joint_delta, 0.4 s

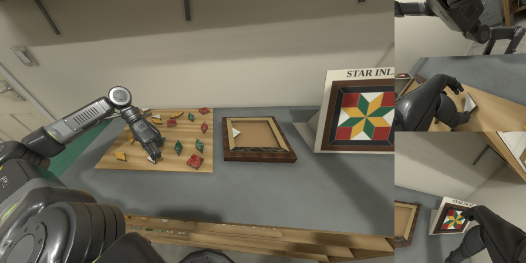R joints 134 18 -83 56 -95 95 -142, 600 -116 1229, 0 0 -100, 100 0 0, 96, tips 15 -12 123, 21 106 124, 4 106 125, -13 107 122, -28 104 102. L joints 118 102 -102 110 126 -96 -84, 281 424 896, 0 0 -100, 13 99 0, 48, tips 15 -15 124, 23 -78 125, 6 -79 125, -10 -40 66, -22 -39 60. Torso joints 196. Base. Head 36 35. Camera 136 54 1287, 57 48 -66, 58 -81 -8

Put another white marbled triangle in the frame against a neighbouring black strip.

L492514493509493505485499t500500500i500500500m500500500r501499500l500500500 B500500500
